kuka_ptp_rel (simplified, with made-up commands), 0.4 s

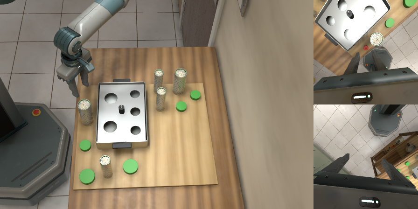R joints 111 58 -89 129 -70 98 -108, 441 -280 322, 0 0 -100, 0 100 0, 128. L joints 90 61 -97 141 -96 86 95, 403 273 142, 1 1 -100, 26 -97 0, 47. Torso joints 740. Base. Camera 1124 -74 1252, -37 39 -85, 68 73 4

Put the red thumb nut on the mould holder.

R: PTP_REL {A1 -0.01, A2 0.06, A3 0.11, A4 0.06, A5 0.04, A6 0.05, A7 0.03}
L: PTP_REL {A1 -6.61, A2 -0.91, A3 -4.14, A4 -2.21, A5 -9.88, A6 -4.13, A7 0.97}
